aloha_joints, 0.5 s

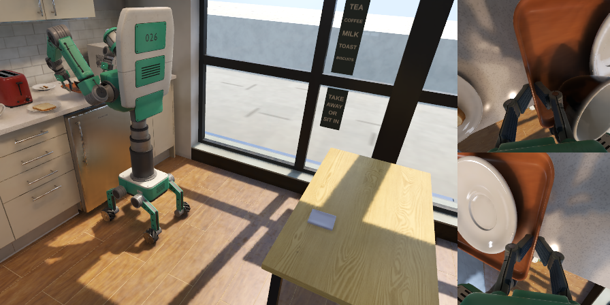R joints 154 -1 9 105 23 -48 -7, 482 -153 245, 0 35 -94, 0 -94 -35, 5. L joints 152 6 17 105 10 -46 5, 483 143 246, 0 -34 -94, 0 -94 34, 5. Torso joints 234. Base. Camera -1476 1436 924, 42 -78 -47, -87 -50 6
[2.654, 0.102, 0.289, 1.826, 0.169, -0.800, 0.087, 0.05, 2.688, -0.011, 0.155, 1.840, 0.403, -0.834, -0.128, 0.05, 0.234, 0.000, 0.000, 0.000]

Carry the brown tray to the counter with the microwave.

[2.602, 0.091, 0.290, 1.770, 0.167, -0.805, 0.084, 0.00, 2.635, -0.009, 0.147, 1.787, 0.396, -0.839, -0.134, 0.00, 0.234, 0.000, 0.000, 0.000]
